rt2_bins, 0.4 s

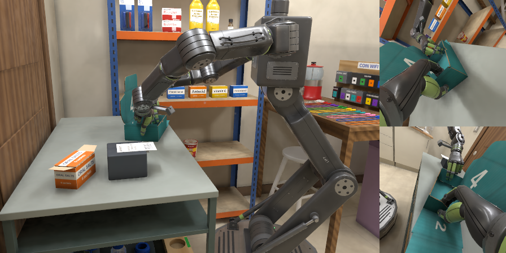R 519 -107 33, -22 27 -94, 5 96 26, 0, tips 15 39 124, 24 53 125, 6 52 126, -10 42 55, -22 42 51. L 520 105 42, 27 -25 -93, 0 97 -25, 22, tips 15 -34 123, 24 -72 126, 7 -70 125, -10 -40 62, -22 -39 56. Base. Camera 215 1235 372, 10 -96 -26, -99 -11 2

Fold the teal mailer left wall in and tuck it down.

0 128 128 128 128 128 128 255 128 128 128 128 128 128 128 128 128 128 128 128 128 128 128 128 130 121 137 127 130 251 128 124 127 129 131 127 127 131 127 128 128 127 129 127 127 128 128 128
